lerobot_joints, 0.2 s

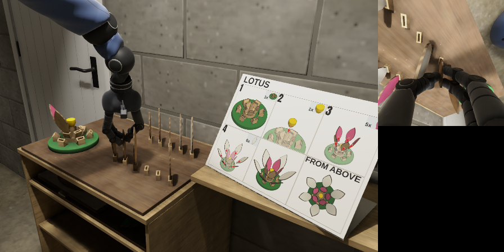R joints 47 132 -92 95 -34 32 -20, 114 -1008 113, 28 3 -96, 2 100 3, 1, tips 0 -12 177, 15 13 178, -15 9 178. Torso joints 661. Base. Camera -790 -1012 511, 90 -21 -38, -22 -98 1
{"j1.pos": 46.7, "j2.pos": 132.0, "j3.pos": -92.3, "j4.pos": 94.9, "j5.pos": -34.4, "j6.pos": 32.4, "j7.pos": -19.6, "grip.pos": 1, "thumb_x.pos": 0.0, "thumb_y.pos": -12.4, "thumb_z.pos": 176.7, "index_x.pos": 15.2, "index_y.pos": 12.6, "index_z.pos": 177.9, "middle_x.pos": -15.2, "middle_y.pos": 9.4, "middle_z.pos": 178.1, "t1.pos": 661.2, "forward.pos": 0.0, "left.pos": 0.0, "turn_left.pos": 0.0}

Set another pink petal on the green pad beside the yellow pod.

{"j1.pos": 46.1, "j2.pos": 132.7, "j3.pos": -91.2, "j4.pos": 95.2, "j5.pos": -34.9, "j6.pos": 33.0, "j7.pos": -19.4, "grip.pos": 0, "thumb_x.pos": 0.0, "thumb_y.pos": 4.1, "thumb_z.pos": 169.2, "index_x.pos": 15.2, "index_y.pos": 0.2, "index_z.pos": 173.4, "middle_x.pos": -15.2, "middle_y.pos": -0.2, "middle_z.pos": 173.6, "t1.pos": 661.3, "forward.pos": 0.0, "left.pos": 0.0, "turn_left.pos": 0.0}
